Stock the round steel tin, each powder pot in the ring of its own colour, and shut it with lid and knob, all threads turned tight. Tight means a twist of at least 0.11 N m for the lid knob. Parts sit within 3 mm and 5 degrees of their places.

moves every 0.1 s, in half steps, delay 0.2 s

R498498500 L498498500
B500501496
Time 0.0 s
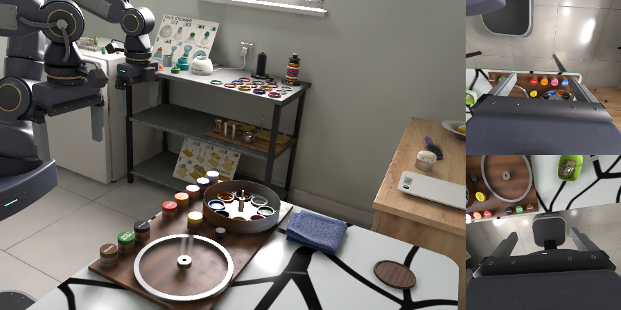C524 R429582422500600500449500414110e355517394 L440592513500600500551500586110e368507532

B500503484
B500506468
B500509454
B500511443
B500512434
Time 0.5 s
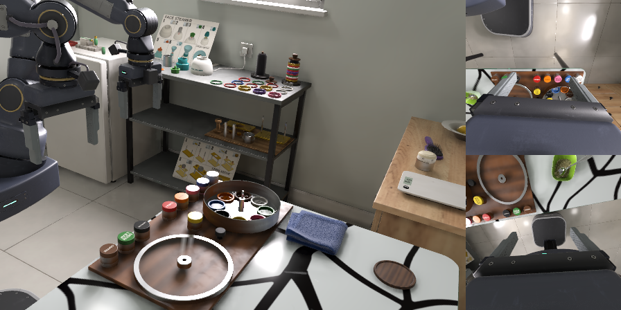C524 R426582417500600500444500417110e353517394 L444592507500600500556500583110e372507531

B500514427
R496500500 B500514427
B501514429
B501512435
B500510446
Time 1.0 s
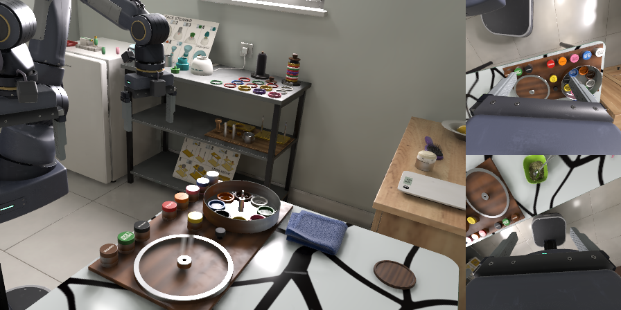C524 R416582402500600500427500432110e338517396 L453592486500600500573500568110e389507524

B500507459
B500505474
hold
hold
hold
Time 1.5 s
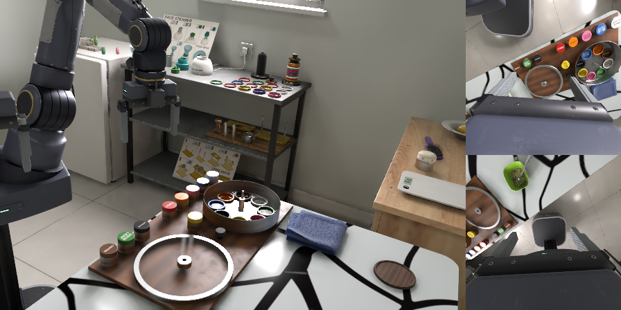C524 R405582391500600500416500446110e327517399 L457592467500600500584500554110e401507516

hold
L500502504500502500460
L509514523500506500460
L521532545500512500460
L532552570500518500500
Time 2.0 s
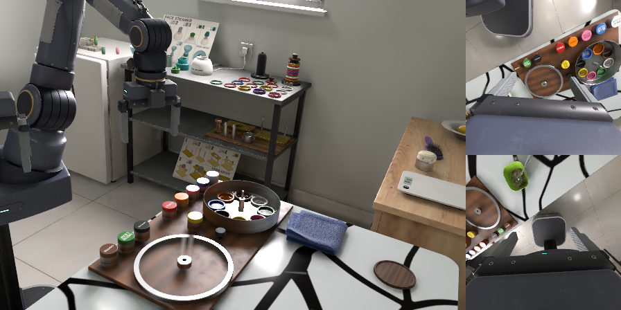C524 R405582391500600500416500446110e327517399 L457593468500600500585500553110e401507516

L542564587500524498460
L547570596500528498463
L547570596500528498500
L549572600500528498500
L549572600500528498500
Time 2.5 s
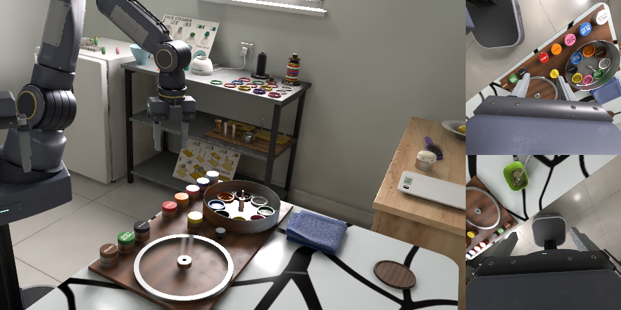C524 R405582391500600500416500446110e327517399 L468608488500600500594500535049e405507512

L549572598500528498500
L549572598500528498500
L549570598502528498500
L551572600502528500500
L548570594500526500500
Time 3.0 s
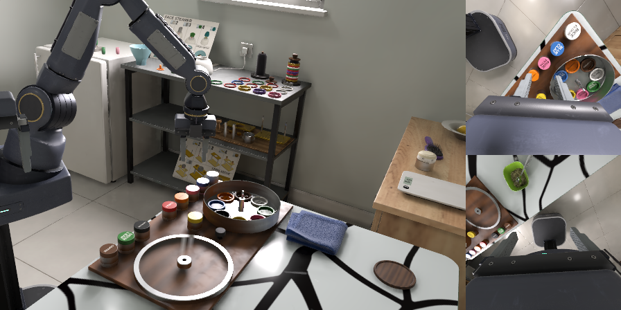C524 R405582391500600500416500446110e327517399 L481628514500600500599500511047e424512504

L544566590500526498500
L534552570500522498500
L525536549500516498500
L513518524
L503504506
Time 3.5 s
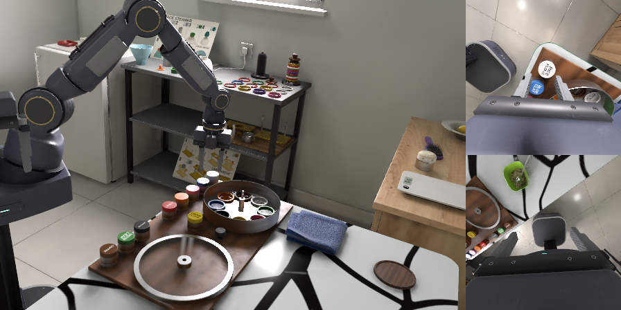C524 R405582391500600500416500446110e327517399 L492644536499600500599501489047e445528508

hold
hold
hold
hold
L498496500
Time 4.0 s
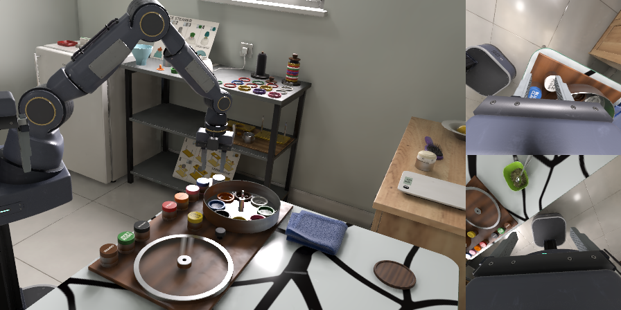C524 R405582391500600500416500446110e327517399 L494646538500600500599500487047e447530510

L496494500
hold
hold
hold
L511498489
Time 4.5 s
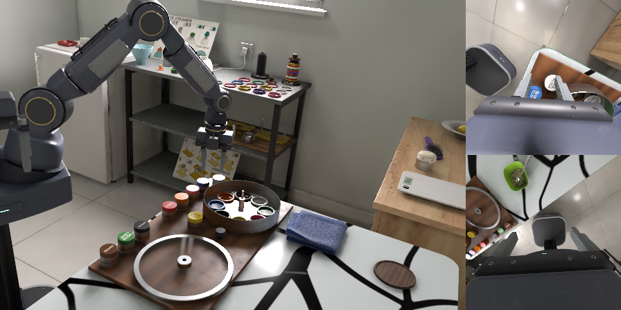C524 R405582391500600500416500446110e327517399 L493645538500600500599500487047e446530510

L523498476
L526500471
L521500476
L512498487
hold
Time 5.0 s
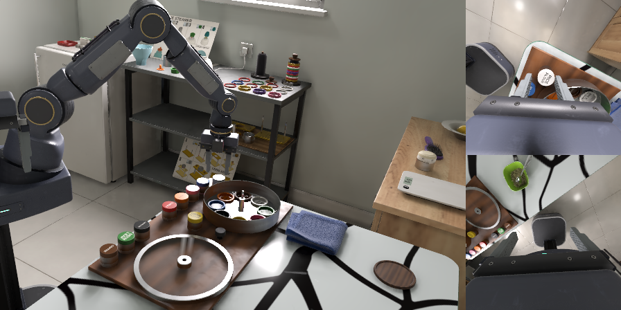C524 R405582391500600500416500446110e327517399 L498646533500600500599500487047e448531508

hold
hold
L498498500
L498500500
L498514500
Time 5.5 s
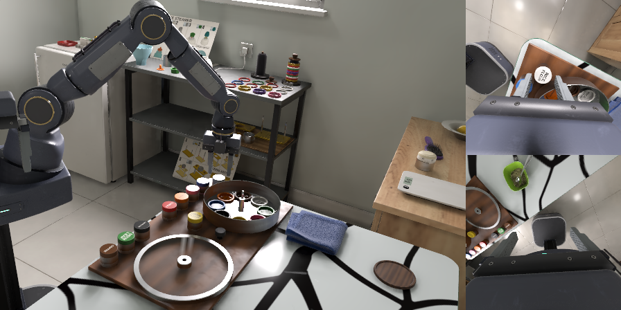C524 R405582391500600500416500446110e327517399 L499646532500600500599500487047e449532508

L498528500
L498528500
L498522500
hold
hold
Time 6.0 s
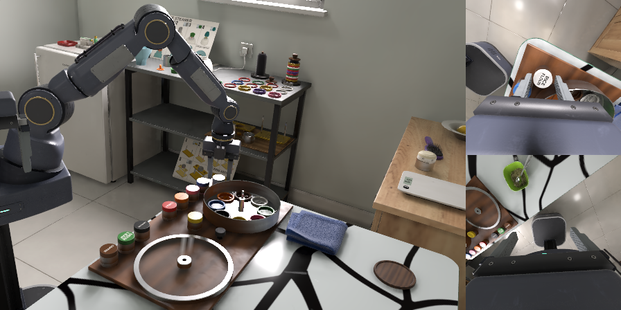C524 R405582391500600500416500446110e327517399 L499651532500600500599500487047e451534508

hold
hold
L498500502500500500488
hold
L498498500
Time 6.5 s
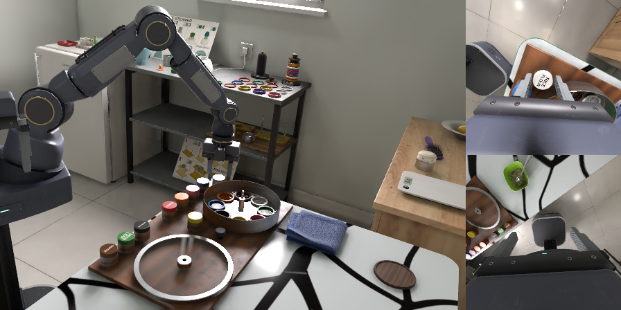C524 R405582391500600500416500446110e327517399 L499652532500600500599500487047e451535508

hold
hold
hold
L498484502500500500495
L498462500
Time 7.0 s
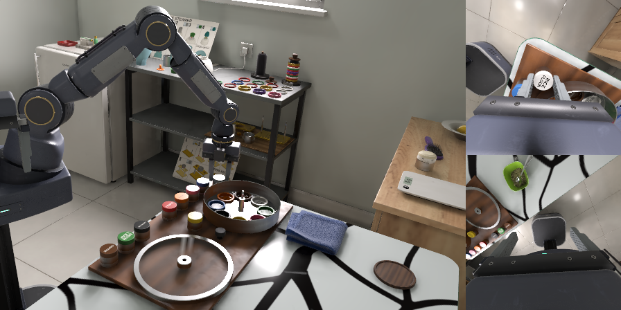C524 R405582391500600500416500446110e327517399 L499652532500600500599500487039e452535508

L507438495
L522420484
L548430467
L572462450
L590488438
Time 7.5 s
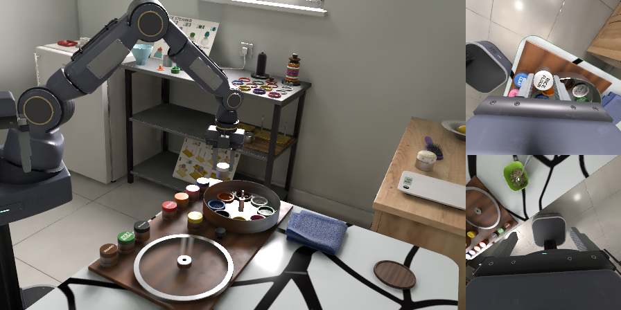C524 R405582391500600500416500446110e327517399 L503639530500600500599500487039e447530507

L596498437
L589510442
L570530452
L548544465
L522546482
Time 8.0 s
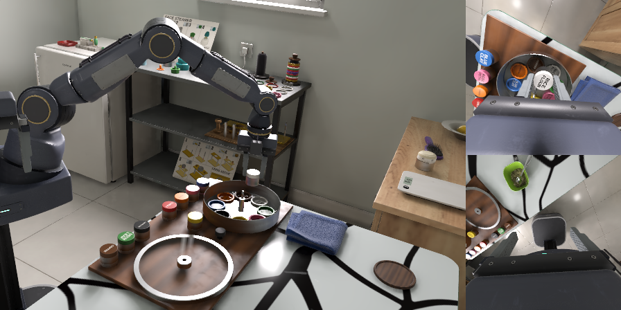C524 R405582391500600500416500446110e327517399 L524637516499600500599501487039e457541500

L506534497
L498514502
hold
hold
L498498500
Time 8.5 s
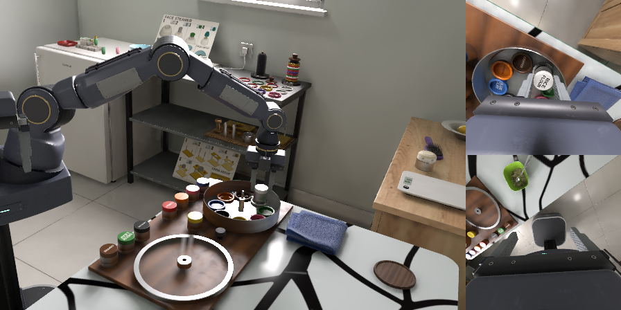C524 R405582391500600500416500446110e327517399 L531646511500600500599500487039e463551498

hold
L496502502
L496504502
L496508502
L498510500
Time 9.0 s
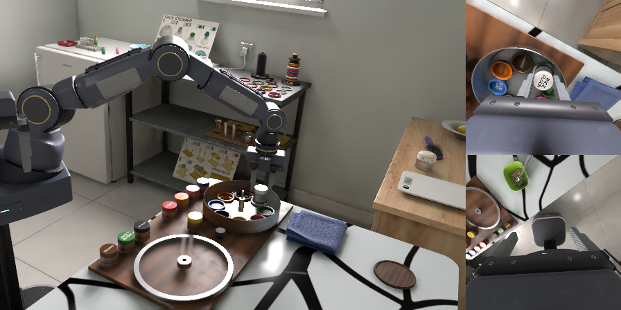C524 R405582391500600500416500446110e327517399 L531647511500600500599500487039e463551498

L498510500
L498508500
L498508500
hold
hold
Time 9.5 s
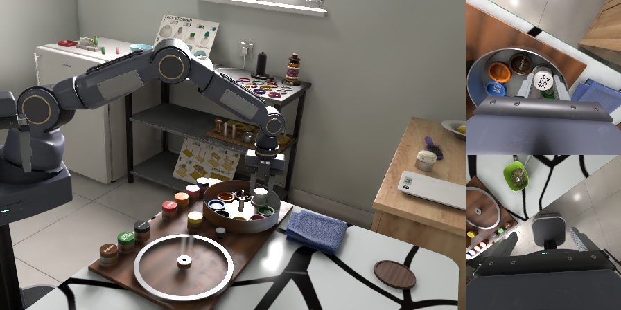C524 R405582391500600500416500446110e327517399 L531650511500600500599500487039e463552498

hold
L496498502500500498510
L496498502500500500508
hold
hold
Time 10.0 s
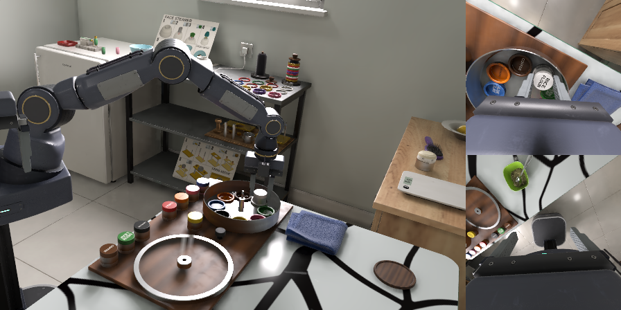C524 R405582391500600500416500446110e327517399 L531651511500600500599500487039e463553498

L498492500
L496468502
L483442504
L442446517
L400466531
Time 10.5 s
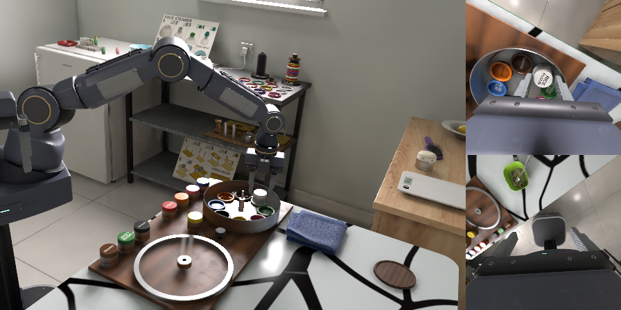C524 R405582391500600500416500446110e327517399 L530647511500600500599500487047e463551498

L377486540
L370494542
L371500540
L377506536
L408520526
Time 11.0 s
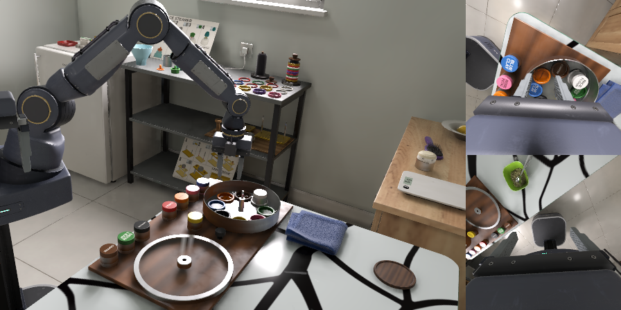C524 R405582391500600500416500446110e327517399 L503641520500600500599500487047e449531503

L444532516
L477526507
L492510501500500500500
hold
L498496500
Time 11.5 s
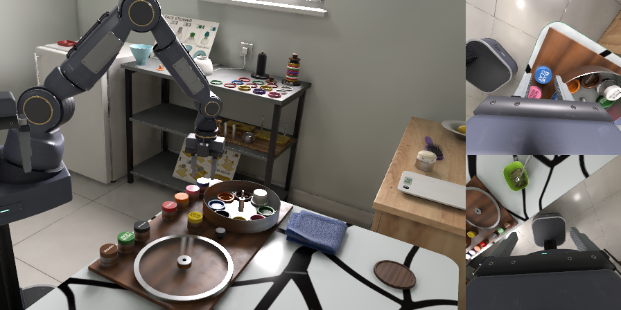C524 R405582391500600500416500446110e327517399 L487646525500600500599500487047e442525507

L500500502
L498514502
L498526500e521518496
L498528500e521518496
L498522500e514514500
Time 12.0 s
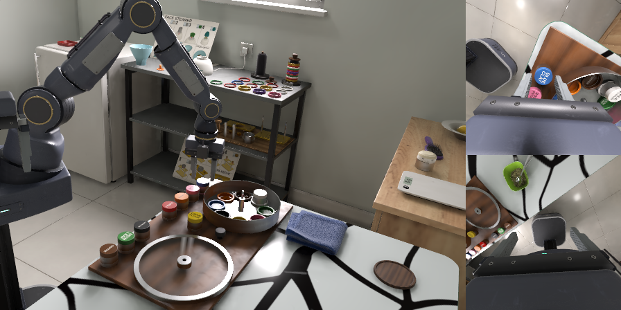C524 R405582391500600500416500446110e327517399 L487648524500600500599500487047e443526507

Le508508501
hold
L498498502
hold
hold
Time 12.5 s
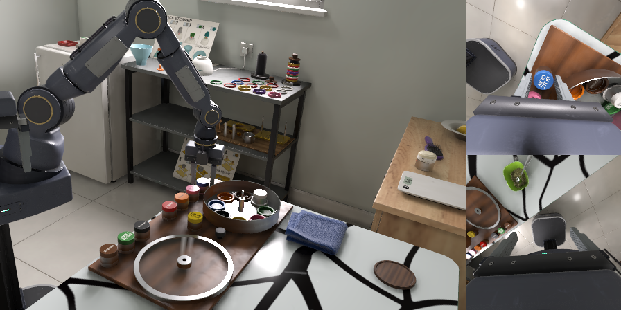C524 R405582391500600500416500446110e327517399 L487652524500600500599500487047e446529506

hold
L498498500500500500489
hold
hold
hold
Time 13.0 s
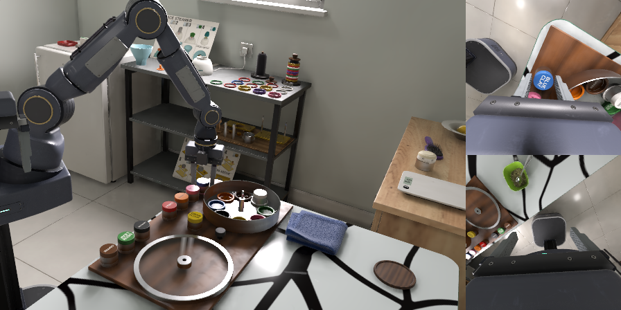C524 R405582391500600500416500446110e327517399 L487652524500600500599500487046e446529506

hold
L498498500500500500495
L498484500
L498460500
L503434490
